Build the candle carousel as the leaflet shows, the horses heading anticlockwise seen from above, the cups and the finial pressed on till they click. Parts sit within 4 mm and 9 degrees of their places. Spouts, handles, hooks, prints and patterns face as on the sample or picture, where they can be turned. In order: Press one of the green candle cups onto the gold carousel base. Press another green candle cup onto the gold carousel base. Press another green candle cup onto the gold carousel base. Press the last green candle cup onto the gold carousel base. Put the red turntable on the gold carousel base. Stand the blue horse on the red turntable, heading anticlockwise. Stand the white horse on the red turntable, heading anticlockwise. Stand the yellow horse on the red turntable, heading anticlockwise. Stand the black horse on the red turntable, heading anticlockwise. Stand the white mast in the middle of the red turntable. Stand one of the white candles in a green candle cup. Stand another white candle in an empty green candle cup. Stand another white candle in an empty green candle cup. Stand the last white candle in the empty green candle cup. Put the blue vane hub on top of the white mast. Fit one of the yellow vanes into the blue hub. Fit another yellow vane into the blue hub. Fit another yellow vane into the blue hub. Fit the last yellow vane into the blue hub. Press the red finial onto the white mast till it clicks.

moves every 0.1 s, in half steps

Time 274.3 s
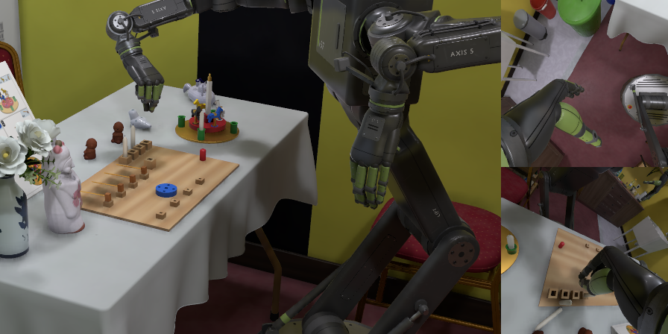C525 R444694754500600499574500433000t510540624i517550625m507543572r490541564l479539558e488625794 L563656582538583542555444562096t515512623i521394624m504394625r487393622l472396602e633589589

Ri500499500
Rt503505499i500496499m500500499r500500499l500501498
Rm500500497r500500497
Ri501496499m500500497r500500497l501500497
R501498503t503506499m500500497r500500497l500500498
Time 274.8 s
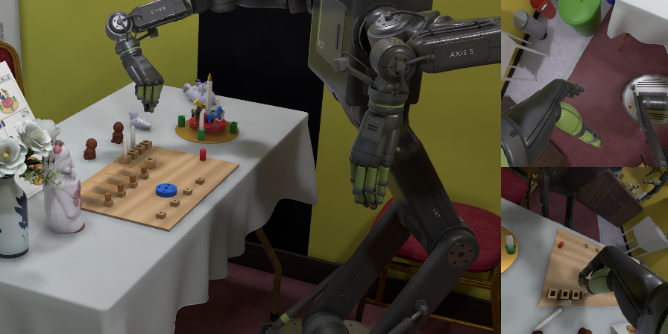C525 R443694753500600499574499433000t513540624i517550625m507544571r490540563l479539557e487625794 L563656582538583542555444562096t515512623i521394624m504394625r487393622l472396602e633589589

Rm500500498r500501498l500501498
Rt502505499
Rt502504498i500498499
Rm500500501r500500501l501500501
Rt503505498i501496498
R500496500t502503499i500497499
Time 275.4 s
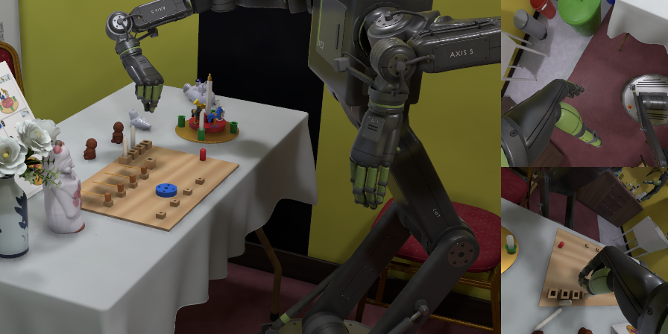C525 R443694754500600499574499433000t513541624i517551625m507544570r490541562l479540556e487625794 L563656582538583542555444562096t515512623i521394624m504394625r487393622l472396602e633589590

R497488501t502494500i499507501m500500501r500500501l500499501
R492484504500502500500t502482501i498520502m500500503r500500502l500500502
R483490507500506500500t502478500i499524500m500500504l500500502
R471500511500512500500i499517499m500500502r500500502l500500502
R459512514500516500500m500500501
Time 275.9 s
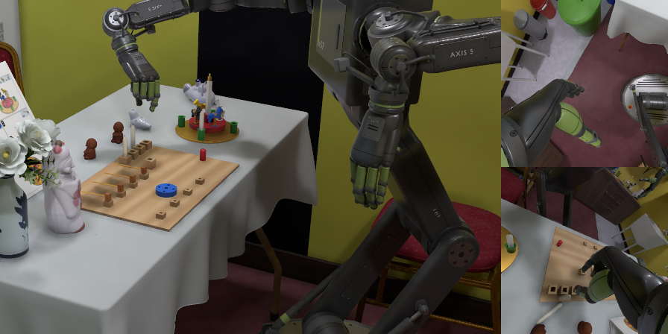C525 R439693755500600499571499430024t515520624i516573626m507544574r490541565l479540559e486625792 L563656582538583542555444562096t515512623i521394624m504394625r487393622l472396602e633589590

R457524515500518500500r500499501l500499501
R468532508500516500500
R482534504499512502500t500500501
R493528502
R499518502
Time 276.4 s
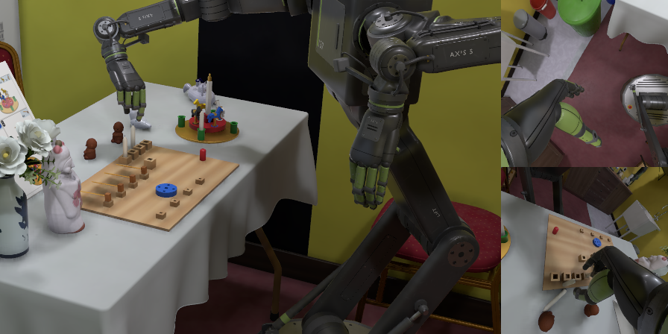C525 R432701757500600499562499422027t515517625i515576625m507544574r490540566l478539560e482630785 L563656582538583542555444562096t515512623i521394624m504394625r487393622l472396602e633589590

R502508501t500501500
R501502503502500501500
hold
hold
hold
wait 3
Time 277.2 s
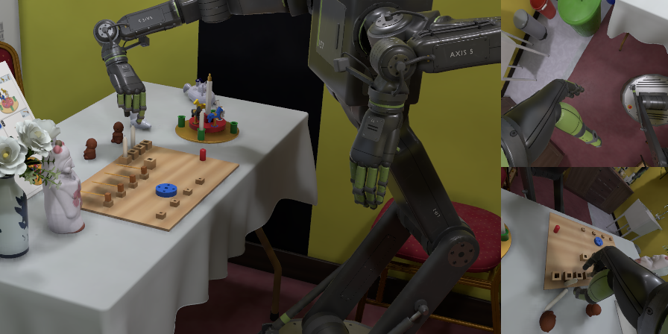C525 R432702757500600500562500422027t515518625i515576625m507544574r490540566l478539560e482630784 L563656582538583542555444562096t515512623i521394624m504394625r487393622l472396602e633589590

hold
R500508500t500505500i500495500
R501520498
R501534498499500497500t500505500i500495500
R500540500t500505500i500495500
R500540500500500500500t500505500i500495500
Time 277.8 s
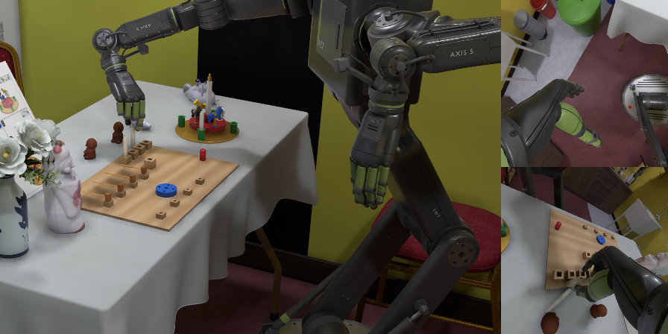C525 R432709757501600499562498422018t515524625i515570625m507544574r490540566l478539560e481634779 L563656582538583542555444562096t515512623i521394624m504394625r487393622l472396602e633589590

R502532501t500505500i500495500
R502520501t500505500i500495500
R502508501t500505500i500495500
Rt500505500i500495500
Rt500505500i501494500
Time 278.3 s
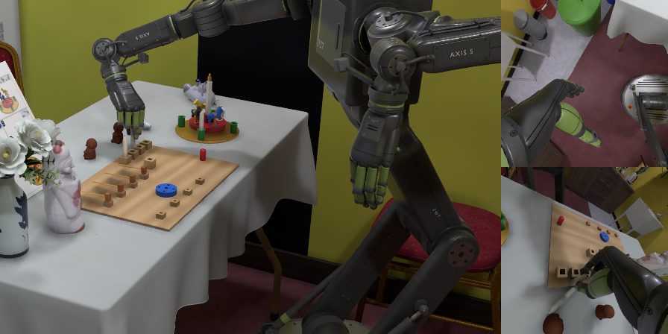C525 R432714757501600499562499422007t515531625i515562626m507544574r490540566l478539560e480637776 L563656582538583542555444562096t515512623i521394624m504394625r487393622l472396602e633589590

Rt500505500i501494500
Rt500505500i501494500
Rt500505498i500496498
Rt501512495i502489495m500500498r500501498l500501498
Rt502519492i503482492m500500497r500500497l501500497
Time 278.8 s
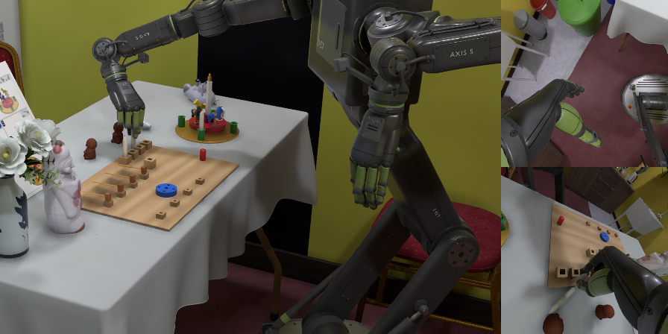C525 R432714757501600499562499422000t515535624i516558625m507544573r490540565l478539559e480637776 L563656582538583542555444562096t515512623i521394624m504394625r487393622l472396602e633589590

Rt502520492i504481492m500500497r500500497l501501497
Ri503481492m500500497r500500497l501501497
Rt502518493m500500497r500500497
Rm500500497r500500497l500500498
R500496500m500500497r500500497l500500498
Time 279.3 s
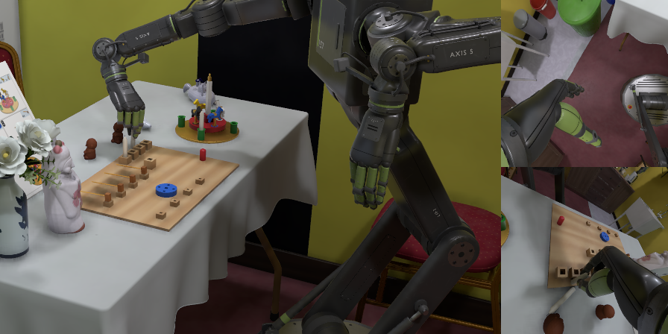C525 R432714757501600499562499422000t515537624i516557625m507544569r490540561l479540555e480637776 L563656582538583542555444562096t515512623i521394624m504394625r487393622l472396602e633589590

R500494500
R500490500m500500497r500501498l500501498
R502484501
R502478501m500500497r499501498l500501498
R502476501
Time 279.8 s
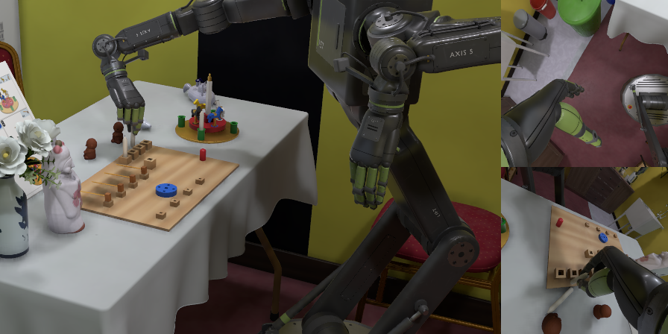C525 R432711756501600499562499422000t515537624i516557625m507544564r490541557l478541552e481635778 L563656582538583542555444562096t515512623i521394624m504394625r487393622l472396602e633589590

R501472503
R502468501m500501499r500502499
R500464500
R502460501
R504464506
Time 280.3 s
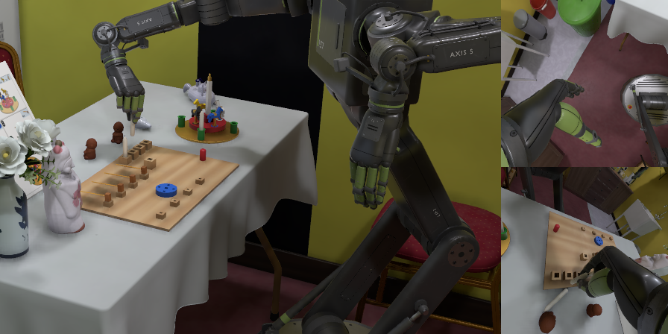C525 R432702757501600499562499422000t515537624i516557625m507545563r490543556l478542551e482631783 L563656582538583542555444562096t515512623i521394624m504394625r487393622l472396602e633589590

R509470511
R516474522500504500500
R526478534500510500500
R538486551498516499500
R548494563499522497500
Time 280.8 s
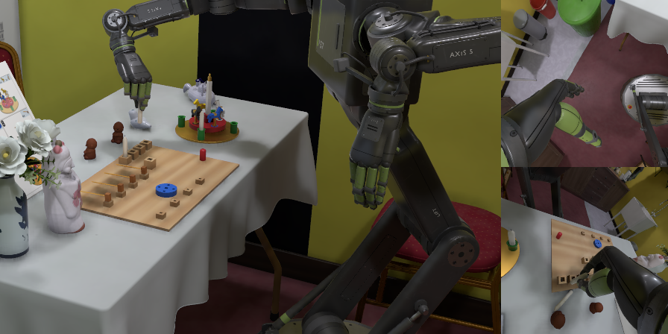C525 R437696764501600499557499418000t515537624i516557625m507545563r490543556l478542551e489627795 L563657582538583542555444562096t515512623i521394624m504394625r487393622l472396602e633589589

R555502574499528497500
R557506581498534499500
R556512584500534500500
R551512585501534498500
R545508585499532497500
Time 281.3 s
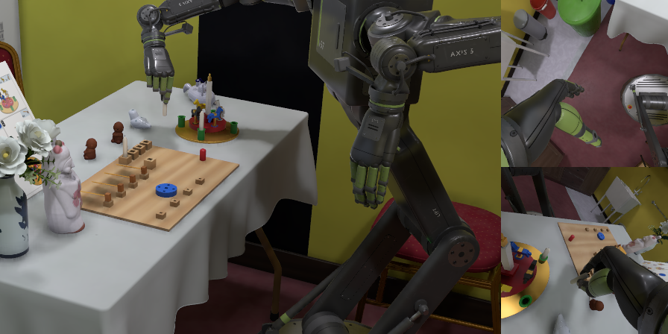C525 R451699786502600499530498405000t515537624i516557625m507545563r490543556l478542551e507623812 L563656582538583542555444562096t515512623i521394624m504394625r487393622l472396602e633589590

R539504583498530499500
R532504574500526500500
R525506563500520500500
R516510546500512500500
R511516531
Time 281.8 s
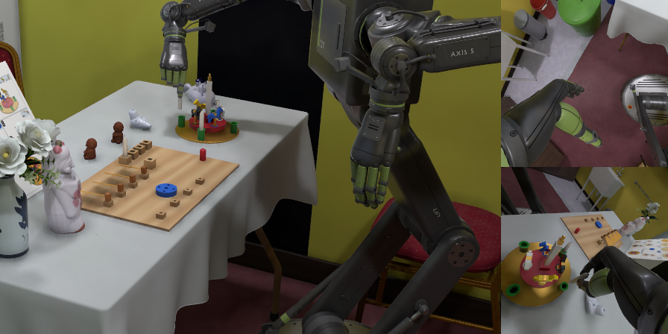C525 R459701804501600497509497400000t515537624i516557625m507545563r490543556l478542551e517620818 L563656582538583542555444562096t515512623i521394624m504394625r487393622l472396602e633589590

R507518517
R502518505501500498500
R500510500
hold
hold
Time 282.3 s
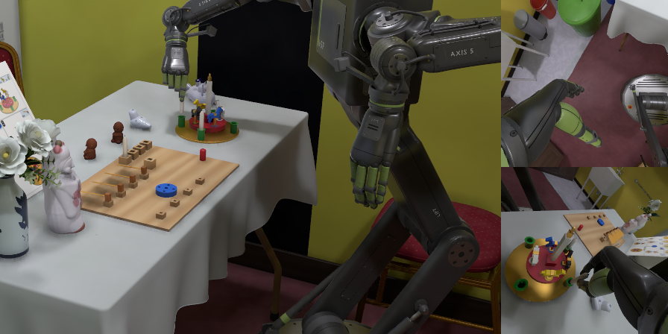C525 R460704807502600497509497400000t515537624i516557625m507545563r490543556l478542551e516622817 L563656582538583542555444562096t515512623i521394624m504394625r487393622l472396602e633589590

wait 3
R499498497
Rt504518493
R499498497
hold
hold
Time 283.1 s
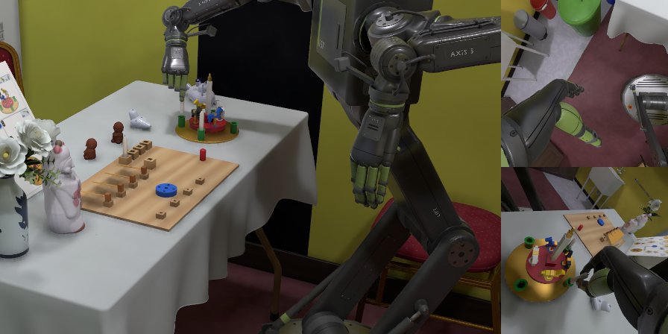C525 R460704807502600498509497400000t517537624i516557625m507545563r490543556l478542551e516622817 L563656582538583542555444562096t515512623i521394624m504394625r487393622l472396602e633589590

hold
hold
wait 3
Rt501518493
R498500499499500502500
R500502500495502502500
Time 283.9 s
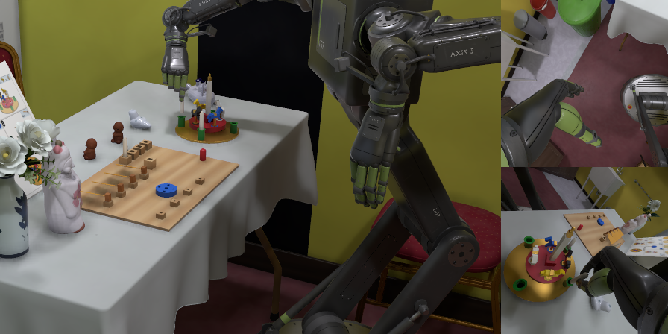C525 R460704807501600497508497400000t516537624i516557625m507545563r490543556l478542551e516622817 L563656582538583542555444562096t515512623i521394624m504394625r487393622l472396602e633589590

R500506500493502502500
R500508500
R501508498
R501508498
R499508497
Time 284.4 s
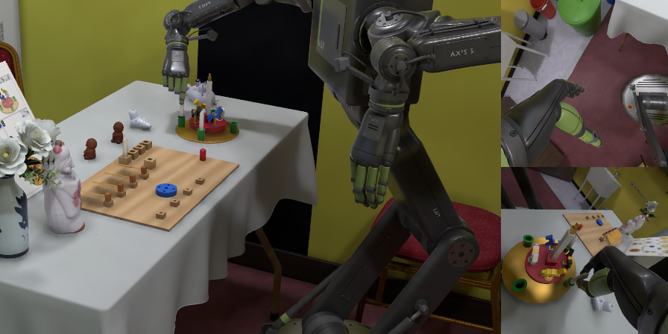C525 R460707807501600494508494400000t516537624i516557625m507545563r490543556l478542551e515623816 L563656582538583541555444562096t515512623i521394624m504394625r487393622l472396602e633589590

R499508497
R500508500
R500508500
R500508500
R500510500
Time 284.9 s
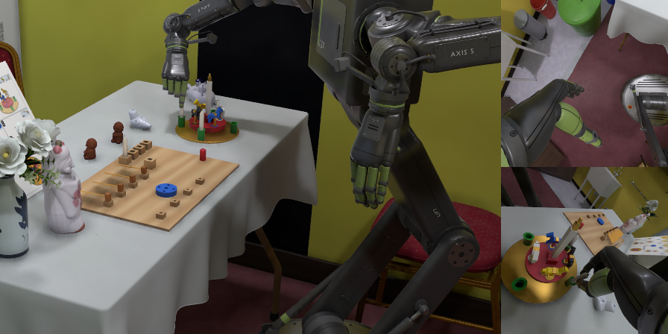C525 R460709807501600494508494400000t516537624i516557625m507545563r490543556l478542551e514624816 L563656582538583542555444562096t515512623i521394624m504394625r487393622l472396602e633589590

R501510498
R501510498
R500510500t500517494i503480492
R500510500
R498508499
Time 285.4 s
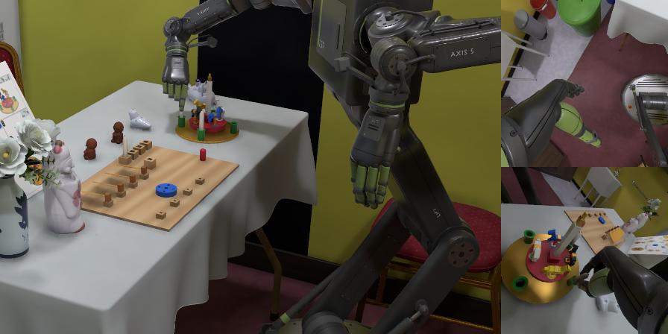C525 R460712807501600494508494400000t516536624i516557625m507545563r490543556l478542551e513626815 L563656582538583542555444562096t515512623i521394624m504394625r487393622l472396602e633589590

R498504499
R500498500
hold
hold
hold
hold
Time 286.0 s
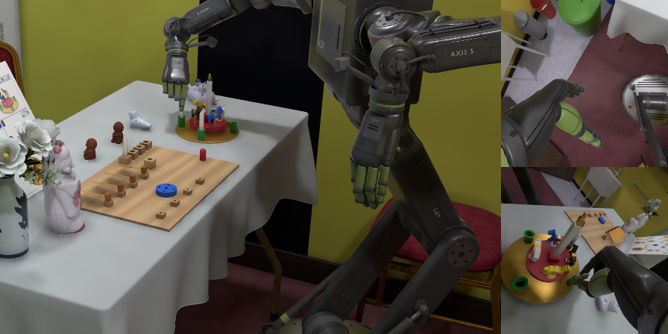C525 R460712807501600494508494400000t516536624i516557625m507545563r490543556l478542551e513626815 L563656582538583542555444562096t515512623i521394624m504394625r487393622l472396602e633589590

hold
Rt501509497i502490496
Rt500499500i499500500
Rt500498500i500502500
Rt500496500i500504500
Rt500492500i500508500m500500502r500499502l500499501
Ri499509500m500497504r500497503l501497503
R499498497i499505500m499499505r500498506l500498505
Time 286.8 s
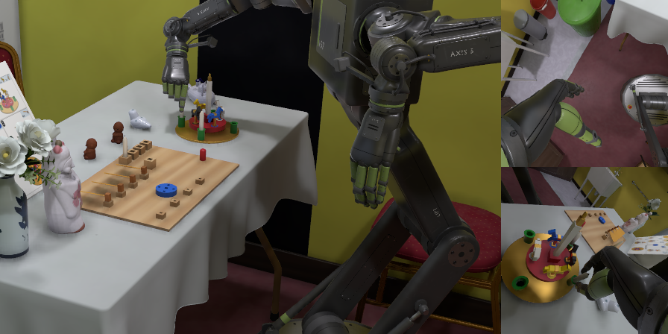C525 R460712807501600494508494400012t516528624i516566625m507544565r490541558l478540552e513626815 L563656582538583541555444562096t515512623i521394624m504394625r487393622l472396602e633589590

Rm499499507r500499504
Rl500500502
Rm500500505r500500502l501500502
R500494500m500500502
R500488500m500500502r500500502l501500502
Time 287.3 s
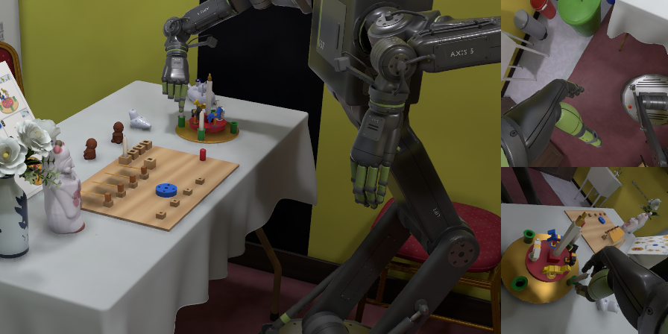C525 R460711807501600494508494400014t515526624i515568625m506543572r490540563l479539557e513626815 L563656582538583542555444562096t515512623i521394624m504394625r487393622l472396602e633589590

R500478500m500501502r500500502l500500502
R501468498r500500502
R498456495500502506500r500500502l500500501
R491444489497506516500
R487446481495512521500
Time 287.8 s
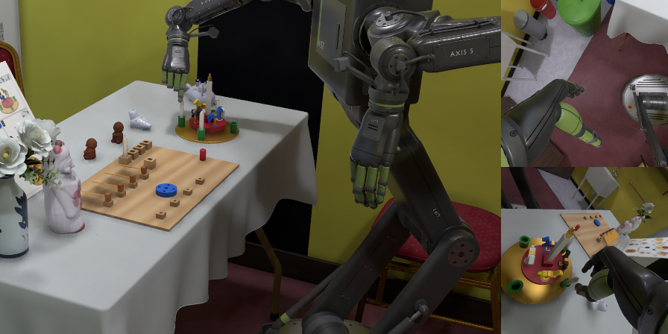C525 R459704806497600494507494400014t515526624i515568625m506544574r490540565l478539559e519620819 L563656582538583541555444562096t515512623i521394624m504394625r487393622l472396602e633589590

R485460476492520523500
R483472475490526522500
R482480477491528520500
R482484479490528516500
R482488479489528513500
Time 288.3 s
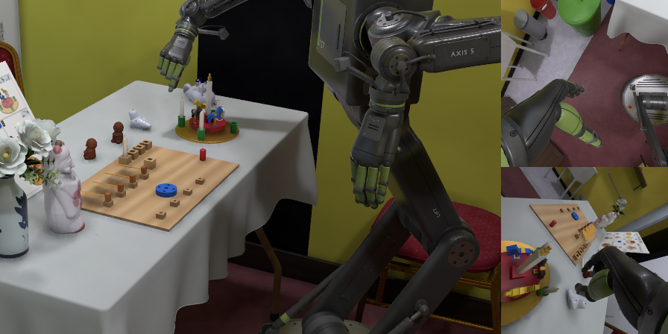C525 R454694800475596489485485402014t515526624i515568625m506544574r490540566l479539559e529612822 L563656582538583541555444562096t515512623i521394624m504394625r487393622l472396602e633589589

R482490477490528511500
R482492477492528512500
R481492475490528509500
R478494471489532507500
R476496471489534507500
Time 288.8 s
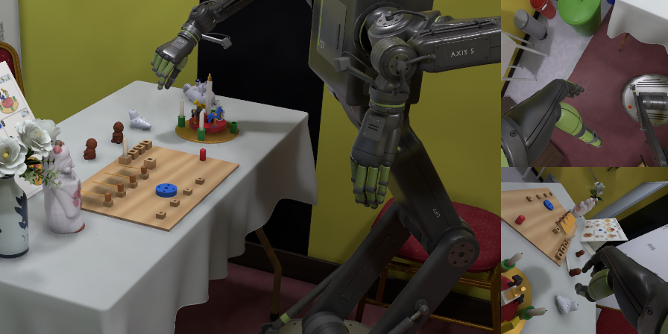C525 R448692793464593489461474412014t515526624i515568625m506544574r490540566l479539559e532609823 L563656582538583541555444562096t515512623i521394624m504394625r487393622l472396602e633589589

R475496473490532505500
R475498473491532501500
R473498468492532499500
R471500467494534498500
R471502467495532496500
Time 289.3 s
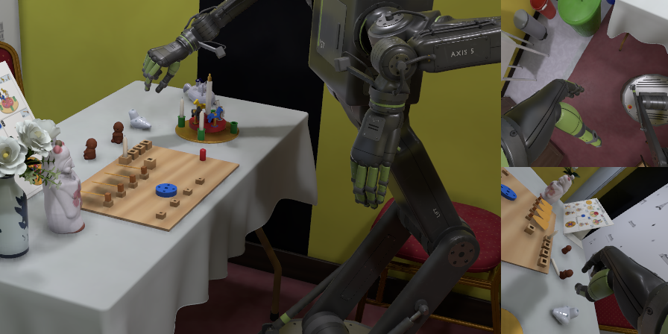C525 R441692786461592494436468430014t515526624i515568625m506544574r490540566l479539559e532610823 L563656582538583541555444562096t515512623i521394624m504394625r487393622l472396602e633589590

R472506465499532491500
R469510462501532490500
R465510461503532491500
R464512464506530489500
R465518465510530489500
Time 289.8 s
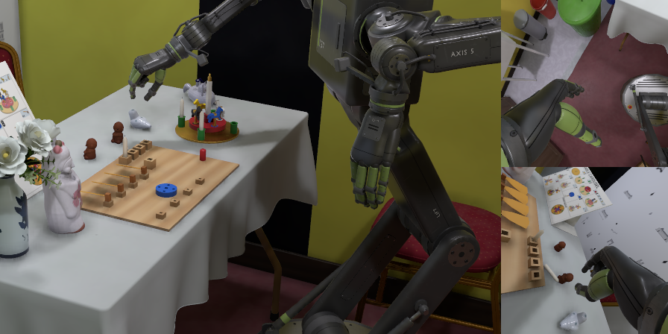C525 R434695776469595506416476452014t515526624i515568625m506544574r490540566l479539559e523616821 L563656582538583542555444562096t515512623i521394624m504394625r487393622l472396602e633589590

R466524463513528486500e434526471
R469528466515526486500
R470532469515524486500
R477542473515522486500
R480546478515518488500
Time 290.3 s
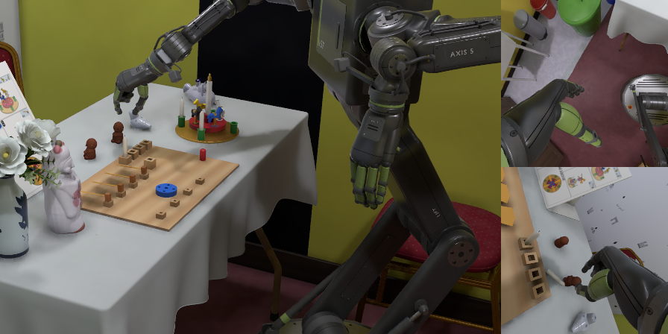C525 R426704768485596524405493471014t515526624i515568625m506544574r490540566l479539559e506624811 L563656582538583542555444562096t515512623i521394624m504394625r487393622l472396602e633589589

R488548485512514489500
R494540492509510492500
R497526497
hold
R502500501500500500500
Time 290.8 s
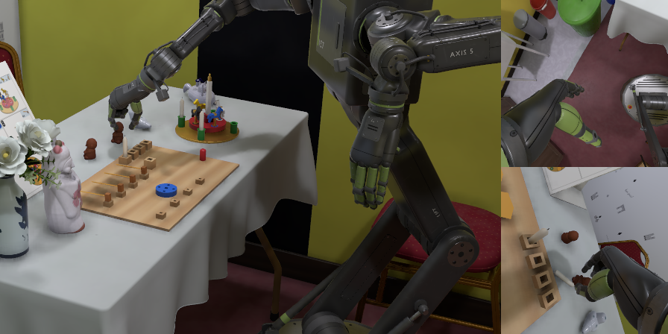C525 R425713766493595531402500478014t515526624i515568625m506544574r490540566l479539559e499629805 L563656582538583542555444562096t515512623i521394624m504394625r487393622l472396602e633589589

R502498501
hold
hold
hold
R501500503
hold
hold
R500498500
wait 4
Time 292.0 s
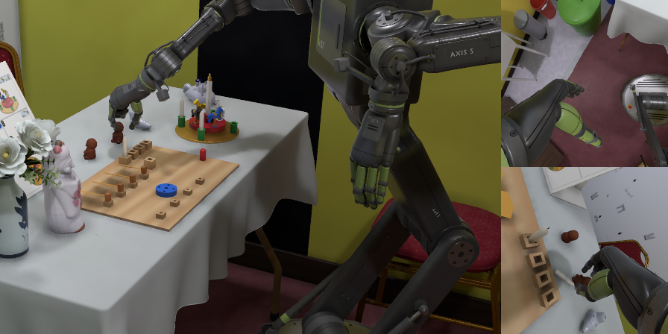C525 R425713766493595531402500478014t515526624i515568625m506544574r490540566l479539559e499629805 L563656582538583542555444562096t515512623i521394624m504394625r487393622l472396602e633589589

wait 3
R502504501
R501508503
R501510504498500499500
R501510504
R501510503498500499500
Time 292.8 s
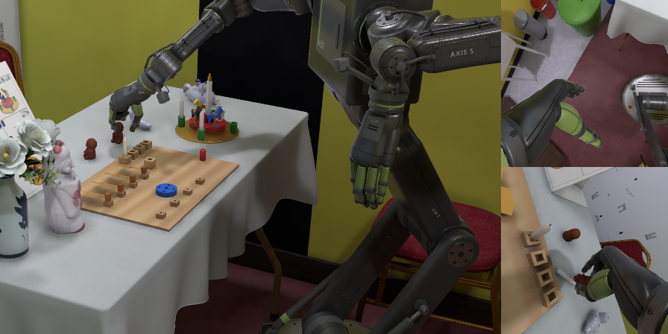C525 R425715767493595530402500478014t515526624i515568625m506544574r490540566l479539559e499630805 L563656582538583542555444562096t515512623i521394624m504394625r487393622l472396602e633589589

R499510502
R501510503
R502510501
R502510501
R500510500
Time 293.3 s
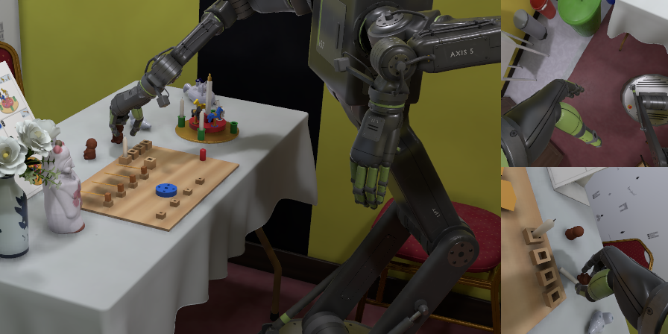C525 R425718767494595530402500478014t515526624i515568625m506544574r490540566l479539559e499631804 L563656582538583542555444562096t515512623i521394624m504394625r487393622l472396602e633589589

R500510500
R500510500
R499510502
R499510502
R502510501
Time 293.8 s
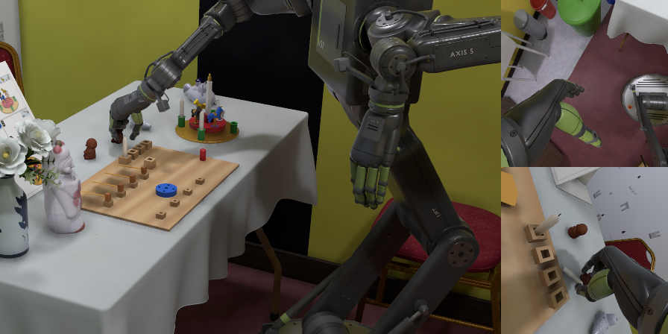C525 R425722767494595530402500478014t515526624i515568625m506544574r490540566l479539559e499633803 L563656582538583542555444562096t515512623i521394624m504394625r487393622l472396602e633589589

R503510499
R500510500
R500510500
R500510500e493500496
R500508500
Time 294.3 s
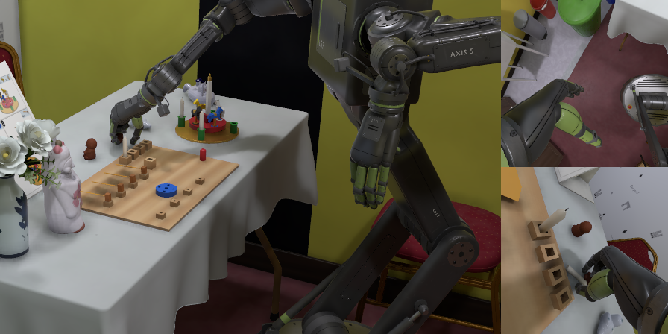C525 R425725767494595530402500478014t515526624i515568625m506544574r490540566l479539559e498634802 L563656582538583542555444562096t515512623i521394624m504394625r487393622l472396602e633589589

R500506500
R500506500
R500498500
hold
hold
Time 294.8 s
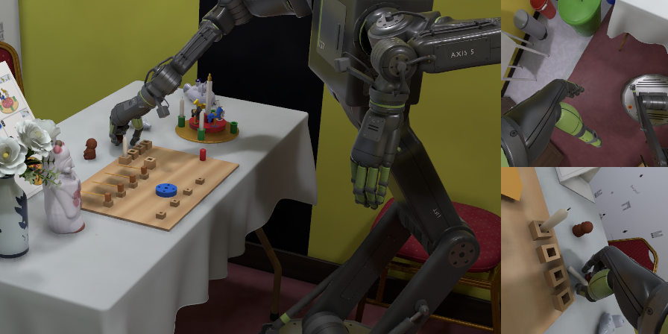C525 R425725767494595530402500478014t515526624i515568625m506544574r490540566l479539559e497634802 L563656582538583542555444562096t515512623i521394624m504394625r487393622l472396602e633589590

hold
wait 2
R501500503t499504500i500495500
R503500503
Rt500504500i501495500
Rt500504500i500494500
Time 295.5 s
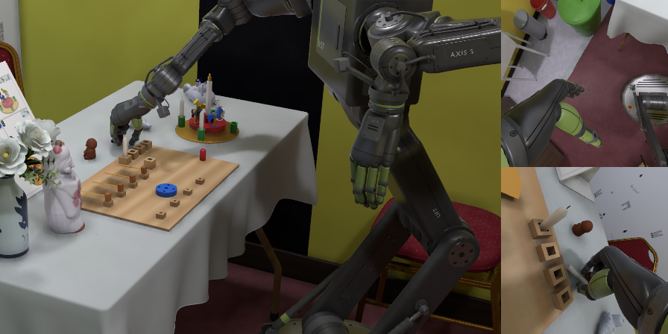C525 R425725767493595530402500478009t515530624i515563626m506544574r490540566l479539559e498634802 L563656582538583542555444562096t515512623i521394624m504394625r487393622l472396602e633589590

Ri500494500
Rt500504500i501494500
Rt500504500i501493499
Rt500504500i501493499
Rt500501500i500496499
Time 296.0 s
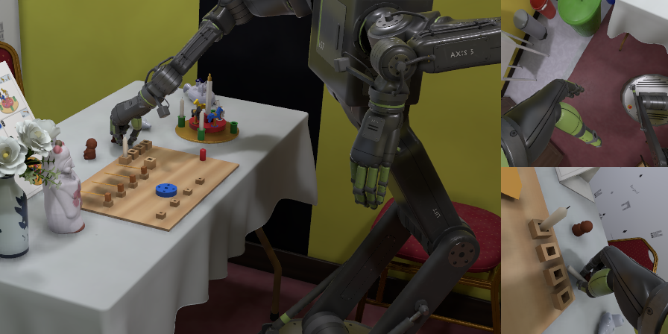C525 R425725767493595530402500478001t515534625i516557626m506544574r490540566l479539559e498634802 L563656582538583542555444562096t515512623i521394624m504394625r487393622l472396602e633589590

Rt501506498i501493498m500500499r500500499l500500499
Rt501511496i502489496m500500497r500500497l501500497
Rt501512496i502488495
Ri502487495m500500497r500500497l501501497
R500498500t501510497i502489496m500500497r500500497
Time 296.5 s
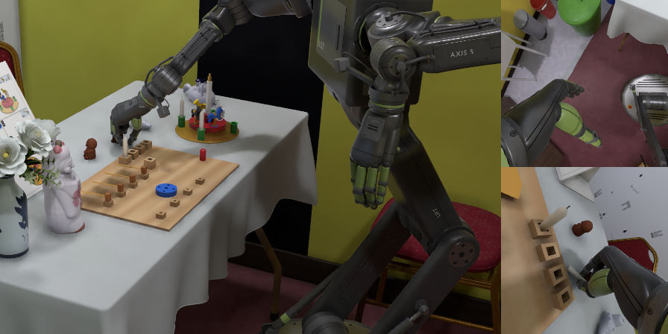C525 R426725767493595530402500478000t515535624i516556625m506544571r490540563l479539556e498634802 L563656582538583542555444562096t515512623i521394624m504394625r487393622l472396602e633589590

R500496500t501508498i502491497m500500497r500500497l500501498
R500492500t500507498i501492498m500500497r500500497l500500498
R500490500t500504499i500495499m500500497r500501498l500501498
Rl500501499
Rt501505499r499501500l500500501
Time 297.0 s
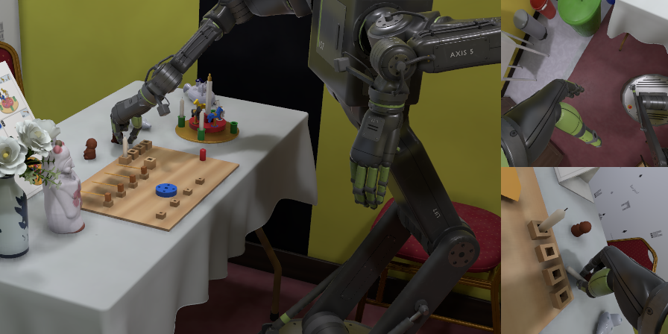C525 R426724767494595530402500478001t515535624i516556626m506544567r490541559l479541553e498634802 L563656582538583542555444562096t515512623i521394624m504394625r487393622l472396602e633589590

Rm500500501r499500501
hold
R500496500
R500492500
R500486500
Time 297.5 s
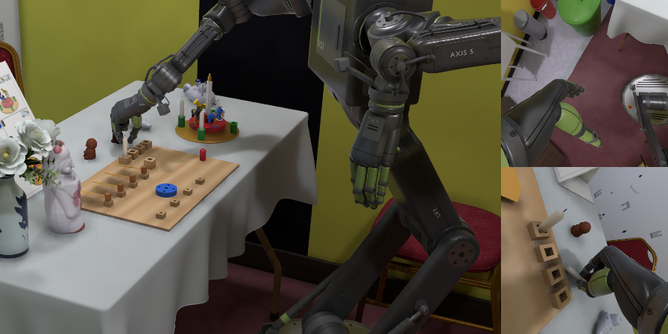C525 R426723767494595530402500478001t515534625i516556626m506544567r490541560l478540554e498633802 L563656582538583542555444562096t515512623i521394624m504394625r487393622l472396602e633589590

R500478500
R500470500
R499464502
R502462501500498500500
R510458497496492505500
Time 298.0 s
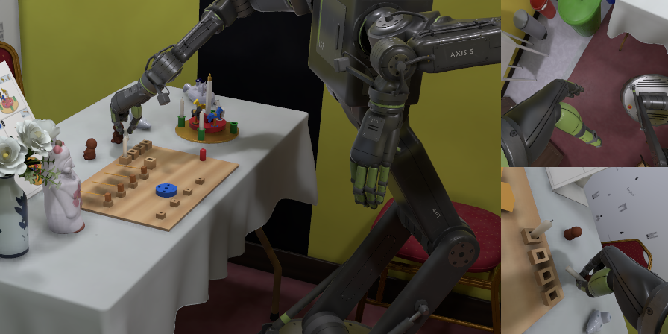C525 R425717767493595530402500478001t515534625i516556626m506544567r490541560l478540554e500630805 L563656582538583542555444562096t515512623i521394624m504394625r487393622l472396602e633589590

R519458494492482512500
R527464490491474514500
R534474486491472514500
R535482484491470514500
R535488484491470514500
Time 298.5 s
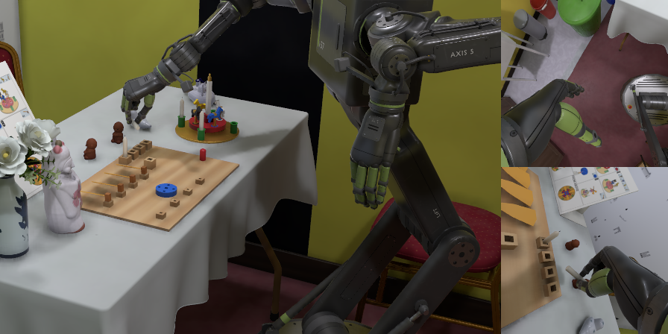C525 R432707764476595519411486457001t515534625i516556626m506544567r490541560l478540554e510625814 L563656582538583542555444562096t515512623i521394624m504394625r487393622l472396602e633589590

R535490484494468513500
R537494483494466511500
R537496483496466507500
R535498484498466506500
R533500484500466506500
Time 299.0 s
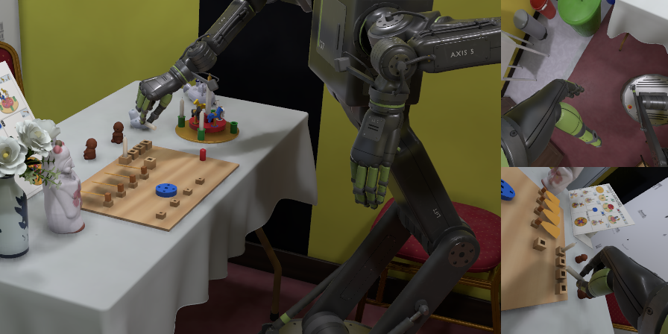C525 R441706759463593505430476433001t515534625i516556626m506544568r490541560l478540554e518622818 L563656582538583542555444562096t515512623i521394624m504394625r487393622l472396602e633589590

R533504484501466504500
R530504485503466503500
R526504486506468502500
R526506486506468500500
R523506487506468500500
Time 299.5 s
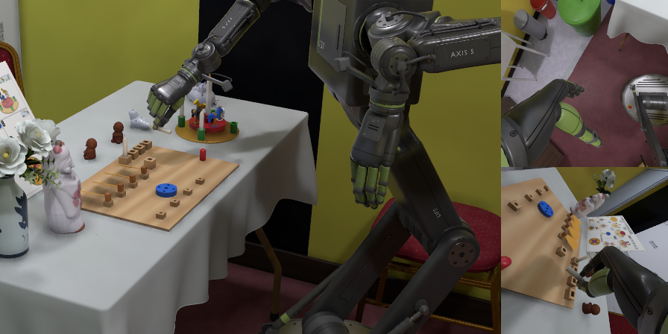C525 R449707755460592497452477416001t515534625i516556626m506544568r490541560l478540554e521621819 L563656582538583542555444562096t515512623i521394624m504394625r487393622l472396602e633589590

R518506489506474500500
R516506491506480500500
R513506492507480498500
R513506492507480498500
R514508490509476499500
